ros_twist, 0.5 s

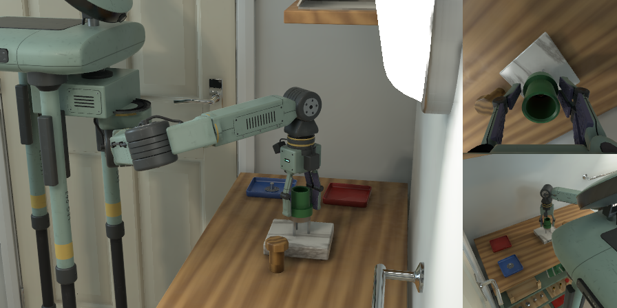R 684 -40 104, 0 0 -100, 56 83 0, 69. Base. Camera 1030 -1640 776, -29 90 -32, 95 30 -1

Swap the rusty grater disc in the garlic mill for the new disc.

twist: {linear: {x: 0.000, y: 0.001, z: -0.002}, angular: {x: 0.01, y: 0.00, z: -2.03}}
gripper: {position: 0.069}
cmd_vel: {linear: {x: 0.000, y: 0.000}, angular: {z: 0.000}}
